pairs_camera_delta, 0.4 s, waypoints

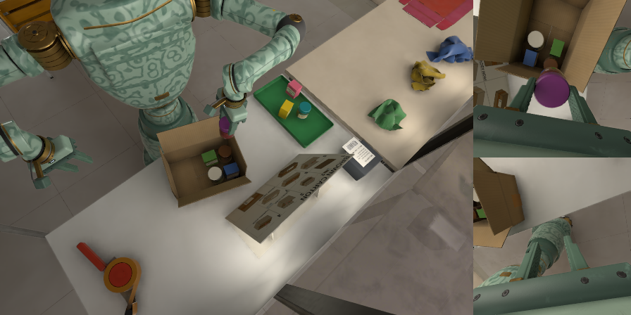R -458 19 755, 18 27 95, -85 52 2, 40. L -31 -110 837, -17 45 88, -45 -83 34, 54. Base. Camera 1765, 5 -39 -92

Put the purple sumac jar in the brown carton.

R: position x=+0 y=+0 z=+0 rotation rx=+0.0 ry=+0.1 rz=+0.0 | L: position x=-109 y=+49 z=-11 rotation rx=-0.4 ry=+1.5 rz=+4.4 grip=-1 | base forward=+0 left=+0 turn_left=+0.0
